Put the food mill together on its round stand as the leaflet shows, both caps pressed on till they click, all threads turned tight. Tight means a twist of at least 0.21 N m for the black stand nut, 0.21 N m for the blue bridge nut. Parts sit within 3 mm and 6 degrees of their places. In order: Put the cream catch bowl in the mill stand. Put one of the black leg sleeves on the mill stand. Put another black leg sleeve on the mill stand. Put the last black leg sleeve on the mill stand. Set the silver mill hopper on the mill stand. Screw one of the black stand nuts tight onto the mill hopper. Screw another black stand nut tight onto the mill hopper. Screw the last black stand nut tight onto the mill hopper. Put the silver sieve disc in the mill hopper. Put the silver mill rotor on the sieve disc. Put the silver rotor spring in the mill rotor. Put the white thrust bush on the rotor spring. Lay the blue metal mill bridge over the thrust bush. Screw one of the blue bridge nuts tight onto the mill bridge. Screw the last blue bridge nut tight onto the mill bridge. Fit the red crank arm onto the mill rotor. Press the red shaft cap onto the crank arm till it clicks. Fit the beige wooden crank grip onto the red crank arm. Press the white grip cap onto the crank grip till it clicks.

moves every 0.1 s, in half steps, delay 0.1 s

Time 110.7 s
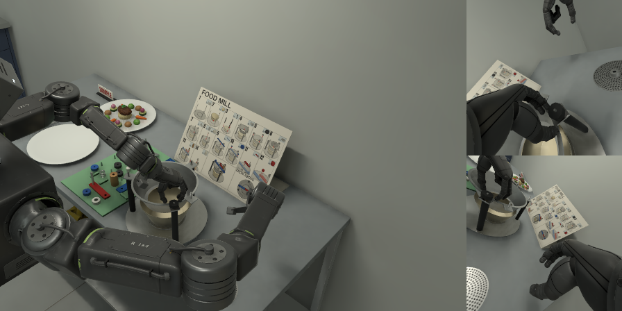C537 R526711455500600500502500600040t513514605i520566605m505566605r492534555l482533550e498651365 L467720485500600500405500468028t512481604i520440605m505441605r492466555l482467550e386664524

L525498433
L534498460i500506499
L532498496
L512498539i500501500
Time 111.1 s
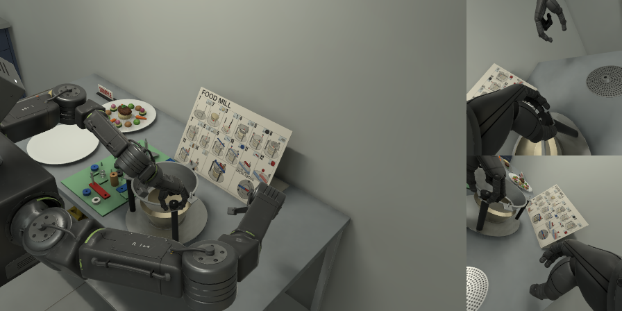C537 R526711454500600500502500600040t513514605i520566605m505566605r492534555l482533550e498651365 L470720477500600500405500468029t512481605i520440605m505439606r492466555l482467550e392665520

L491500565
L469500562e453496531
L456500541e455494529
L464500498t495494499e481496512
